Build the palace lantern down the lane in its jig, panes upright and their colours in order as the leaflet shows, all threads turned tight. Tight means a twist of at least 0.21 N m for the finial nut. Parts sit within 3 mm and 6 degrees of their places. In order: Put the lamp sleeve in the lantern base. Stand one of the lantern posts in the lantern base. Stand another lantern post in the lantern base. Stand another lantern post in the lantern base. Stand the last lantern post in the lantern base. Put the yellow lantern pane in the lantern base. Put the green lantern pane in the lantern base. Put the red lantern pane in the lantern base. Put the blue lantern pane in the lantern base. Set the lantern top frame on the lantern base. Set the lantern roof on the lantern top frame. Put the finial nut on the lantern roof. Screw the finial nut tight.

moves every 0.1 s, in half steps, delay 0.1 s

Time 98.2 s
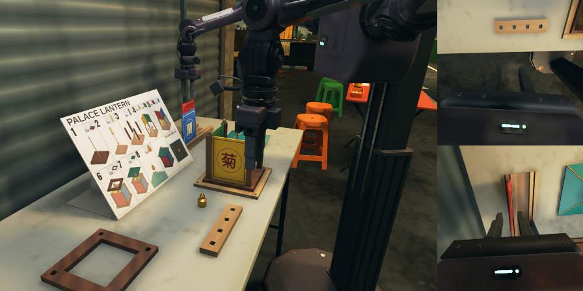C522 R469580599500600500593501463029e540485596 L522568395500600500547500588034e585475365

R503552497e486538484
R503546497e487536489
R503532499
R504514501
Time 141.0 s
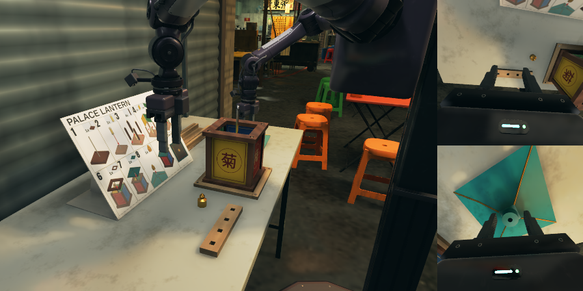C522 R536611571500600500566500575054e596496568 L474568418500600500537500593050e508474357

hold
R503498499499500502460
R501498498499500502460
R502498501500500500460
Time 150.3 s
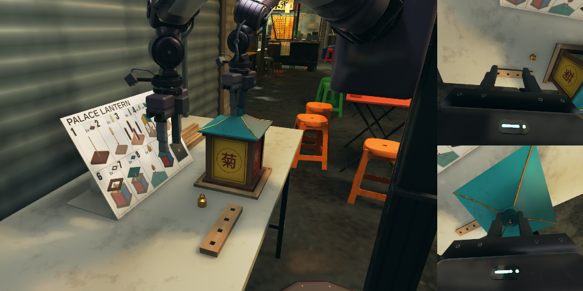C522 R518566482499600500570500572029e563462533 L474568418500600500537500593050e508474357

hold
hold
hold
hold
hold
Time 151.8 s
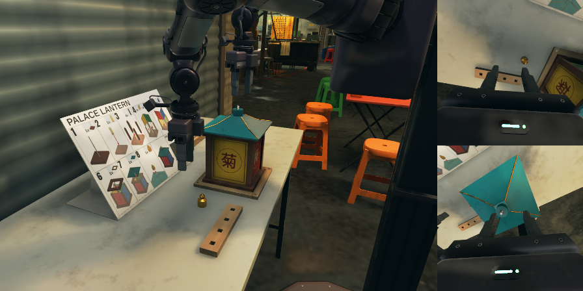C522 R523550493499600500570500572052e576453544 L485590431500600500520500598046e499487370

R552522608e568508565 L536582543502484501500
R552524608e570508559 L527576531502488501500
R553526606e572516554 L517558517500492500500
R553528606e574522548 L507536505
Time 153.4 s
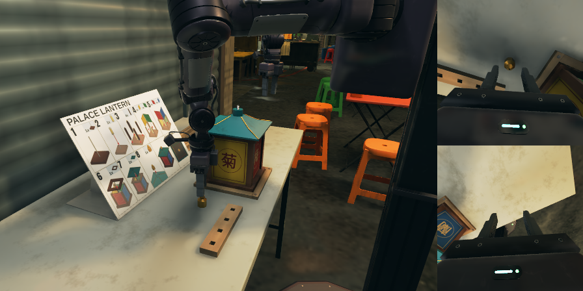C522 R557568567500600500570500572052e627474571 L492611440500600500508500600046e495496381

L501500498
L501508498502498501500
L503520499500496500500
L501536496500494500500
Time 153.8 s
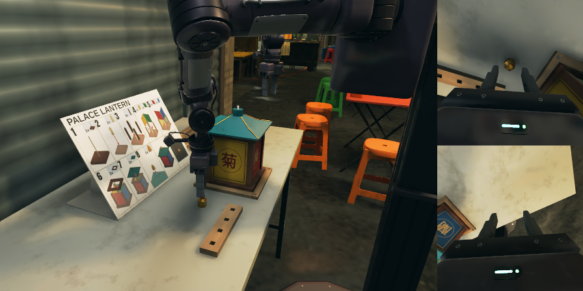C522 R557568567500600500570500572052e627474571 L492612440500600500507500600046e495497382

L501548496
L503540499499498502500
L503526499
R503498499 L501512498
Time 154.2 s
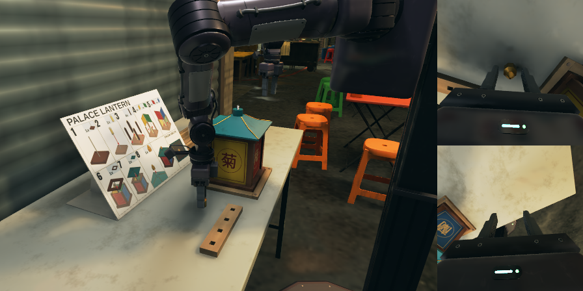C522 R557568567500600500570500572052e627474571 L492621440500600500504500600046e495502384

hold
hold
L503498499502500501460
L501498498500500500460
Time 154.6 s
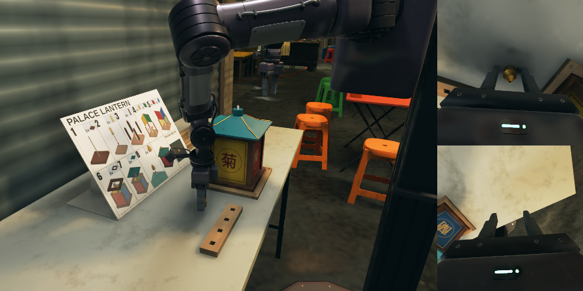C522 R557568567500600500570500572052e627474571 L492622440500600500504500600046e495503384

L501500498500500500460
L501500498500500500460
L503498499500500500471
hold
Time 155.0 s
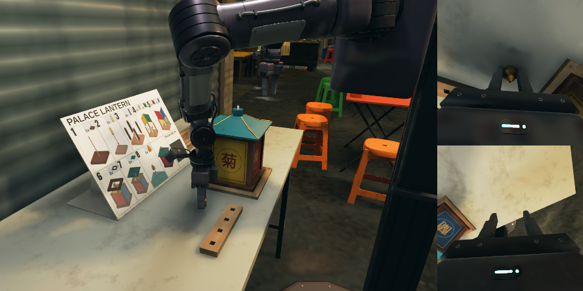C522 R557568567500600500570500572052e627474571 L492622440500600500504500600027e495503384

L501498498
hold
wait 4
L501482498
L503458499500498500500
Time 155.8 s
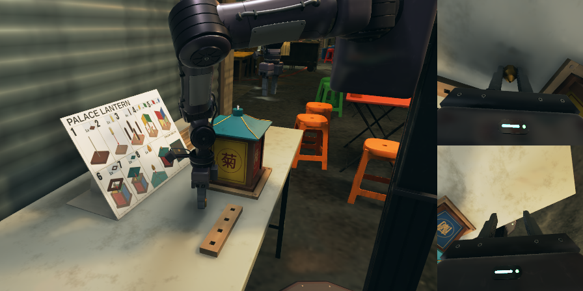C522 R557568567500600500570500572052e627474571 L492622440500600500504500600027e495502384

L503426499500492500500
L504398501500484500500
L508382507501472498500e503448474
Re494500500 L512376515501460498500e503450486
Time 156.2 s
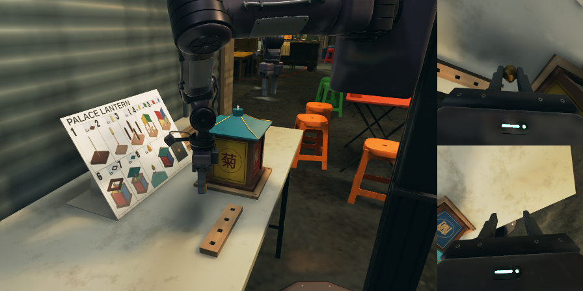C522 R557568567500600500570500572052e627474571 L492604441499600501495499600027e496493377

L518378526498448499500e500456500
L527386537498434499500e496462518
L534402553500420500500e492448546
L541418564500410500500e494420570
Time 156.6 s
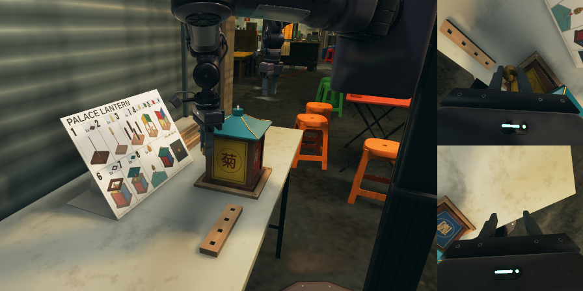C522 R557568567500600500570500572052e627474571 L497578448499600501452499588027e496482380

L544428567499406497500e501412581
L545432565499404497500e507428575
L545434565500404500500e513440571
L545434565500404500500e520440569
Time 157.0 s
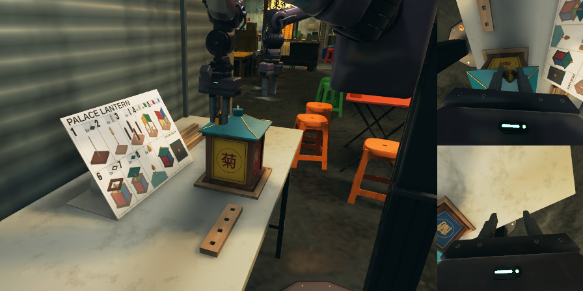C522 R557568567500600500570500572052e627474571 L506562463499600499406499533027e497465396

L543436564501404498500e523450566
L542444562501408498500e524458562
L536466553500420500500e516478555
L529488542502436501500e506500547
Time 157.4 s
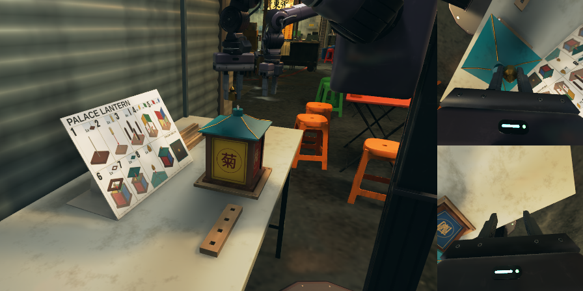C522 R557568567500600500570500572052e627474571 L515549478500600499407499464027e502456410

L519512524503458499500
L508524507501478498500
L503518499
hold
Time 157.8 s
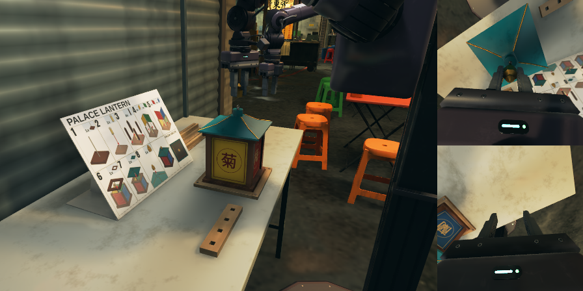C522 R557568567500600500570500572052e627474571 L519552483501600499420500440027e502459414

hold
hold
hold
hold
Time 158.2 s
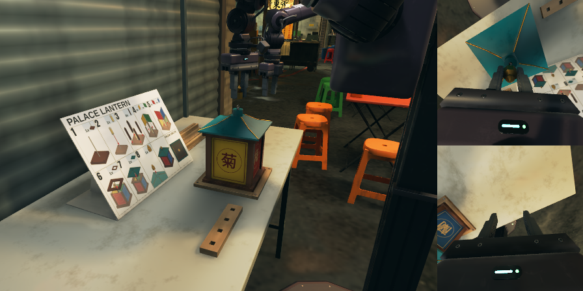C522 R557568567500600500570500572052e627474571 L519552483501600499420500440027e501459414

L499500496
L498500495
hold
L501498496
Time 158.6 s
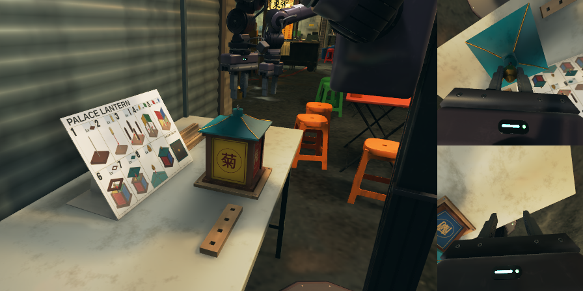C522 R557568567500600500570500572052e627474571 L518552483501600499420500440027e501459414

hold
hold
L501512496
L504524495502500501500
L504524495
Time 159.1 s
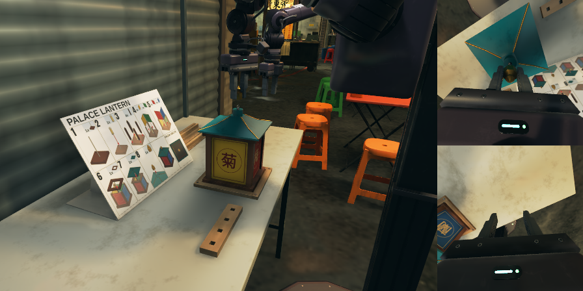C522 R557568567500600500570500572052e627474571 L518555482500600499420500440027e501461415

L501520496
L501516496
L501512496
L501506498
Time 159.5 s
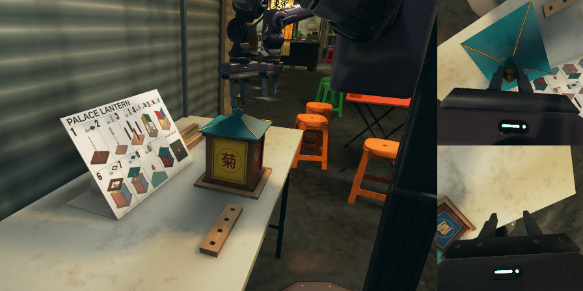C522 R557568567500600500570500572052e627474571 L519559482500600500420500440027e500463415

hold
L501500496
hold
hold
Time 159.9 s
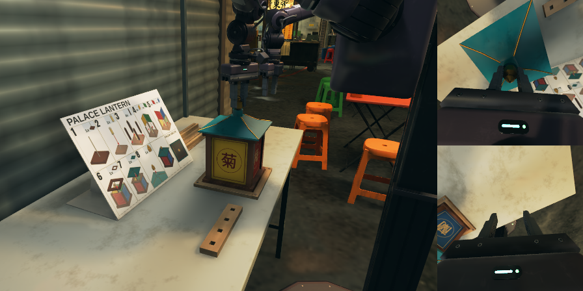C522 R557568567500600500570500572052e627474571 L519560482500600500420500440027e500463415

L501500496500546500500e508486507
L501500496500594500500
L501500496500608500500
L501500496499610502500e516476510
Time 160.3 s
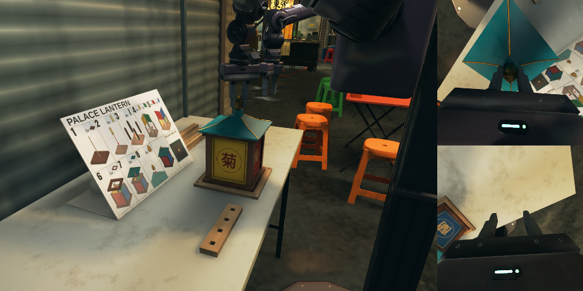C522 R557568567500600500570500572052e627474571 L519560482500600500400500492027e502459416

L501500496499610502500
L501500496499610502500e517474511
L501500496499610502500
L501500496499608502500e519476513
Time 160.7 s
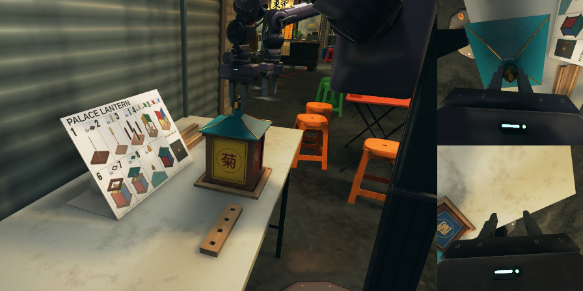C522 R557568567500600500570500572052e627474571 L518560482500600500428500569027e505453417

L501500496500610500500
L501500496500610500500e521476512
L501500496499610502500
L501500496500610500500
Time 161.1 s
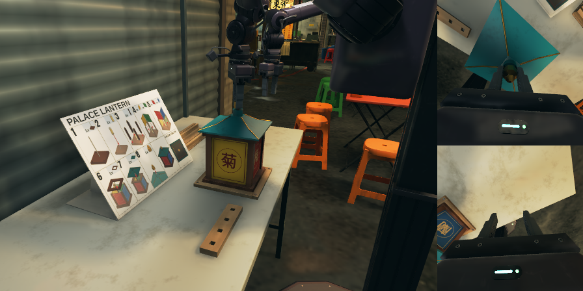C522 R557568567500600500570500572052e627474571 L518560483499600500504500600027e510448419

L501500496500608500500e522476514
L501500496499608502500
L501500496500610500500e514490509
L501500496500610500500
